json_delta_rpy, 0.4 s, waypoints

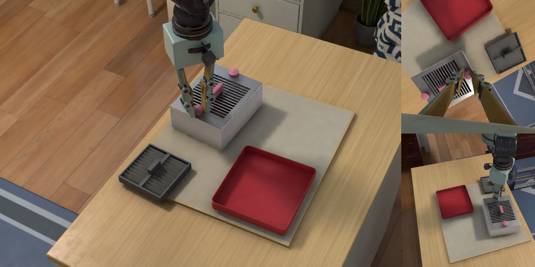R 808 -292 920, 0 0 -100, -77 64 0, 26. Camera -131 -905 2001, 58 37 -73, 50 -86 -5

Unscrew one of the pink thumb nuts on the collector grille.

{"arm": {"position": {"x": 0.6, "y": 0.1, "z": -0.2}, "rotation": {"roll": 0.0, "pitch": 0.0, "yaw": 39.0}, "grip": 0.11}}
